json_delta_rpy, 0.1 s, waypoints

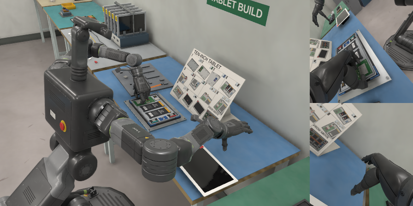R 475 -480 105, 41 -8 -91, 91 -4 42, 96, tips 15 -12 123, 21 106 124, 4 106 125, -13 107 122, -28 104 102. L 420 95 24, 0 9 -100, 20 98 8, 24, tips 16 -20 107, 16 -74 108, 7 -44 74, -10 -40 65, -22 -40 57. Base. Camera -371 -975 878, 54 64 -55, 77 -64 1

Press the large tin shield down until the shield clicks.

{"right": {"thumb": {"thumb_x": 0.0, "thumb_y": 0.1, "thumb_z": 0.0}}, "left": {"position": {"x": -1.2, "y": -0.1, "z": 1.9}, "thumb": {"thumb_x": 0.0, "thumb_y": -0.1, "thumb_z": 0.0}, "index": {"index_x": -0.3, "index_y": 0.0, "index_z": -0.1}, "middle": {"middle_x": 0.0, "middle_y": 0.0, "middle_z": 0.3}, "ring": {"ring_x": 0.0, "ring_y": -0.1, "ring_z": 0.3}, "little": {"little_x": 0.0, "little_y": -0.1, "little_z": 1.4}}}
